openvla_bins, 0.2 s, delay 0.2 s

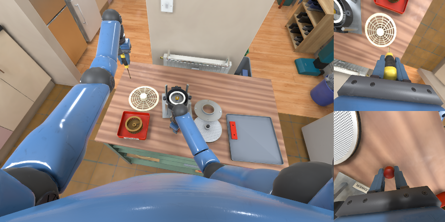R 63 112 922, 0 49 87, -62 68 -38, 29. L -227 -272 820, 0 49 87, -100 0 0, 27. Base. Head -1 61. Camera 873, 0 -49 -87

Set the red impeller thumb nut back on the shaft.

128 119 113 128 127 126 3 128 128 128 128 128 128 1 128 128 128 128 128
